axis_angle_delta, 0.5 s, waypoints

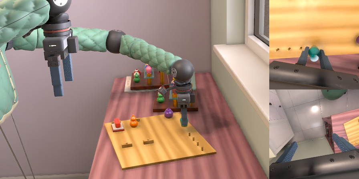R 524 -526 1180, 0 0 -100, 0 100 0, 110. L 851 56 820, 0 0 -100, 4 100 0, 33. Base. Camera 755 -1461 1463, -6 95 -31, 100 4 -7

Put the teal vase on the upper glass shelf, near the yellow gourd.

right position: 0.0 0.0 0.0
left position: 0.0 0.4 4.2; gripper: 2.9
base: 0.0 0.0 0.0
